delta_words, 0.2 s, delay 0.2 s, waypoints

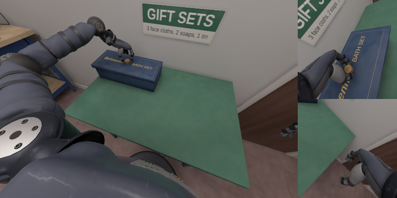R 466 341 62, -2 100 -6, 16 6 99, 60, tips 15 9 124, 24 84 126, 6 84 125, -10 41 66, -21 39 60. L -135 366 559, 0 100 1, -87 0 -50, 22, tips 16 -26 124, 24 -64 126, 6 -63 125, -10 -43 56, -22 -42 51. Base. Camera 495, 0 81 58, 100 0 0

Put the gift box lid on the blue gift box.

R right 0 open 1t500500500i500501499m500501499r500500500l501500499 L right 1 down 9 near 5 tipaway 3 cw 1 tipright 2 close 14t501486496i499509497m500505498r500501501l501501501 B500500500
